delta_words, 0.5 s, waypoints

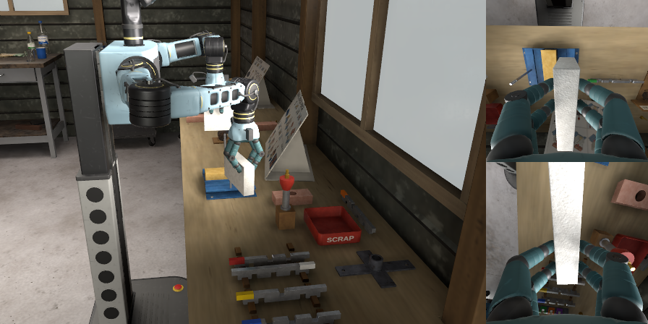R 4 470 1148, 1 100 0, 93 0 37, 25, tips 19 -21 130, 19 20 131, -19 20 131, -19 -21 131. L -99 399 1526, 0 100 0, -15 0 99, 25, tips 19 19 130, 19 -21 131, -19 -22 131, -19 19 131. Base. Camera 677, 0 37 93, 100 0 0

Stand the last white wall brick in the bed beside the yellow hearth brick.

R up 1 tipaway 0 close 15t500529486i500456470m500456469r500544472 L left 4 down 117 near 21 tipnear 1 close 15t500472487i500545469m500544471r500457471 B500500500
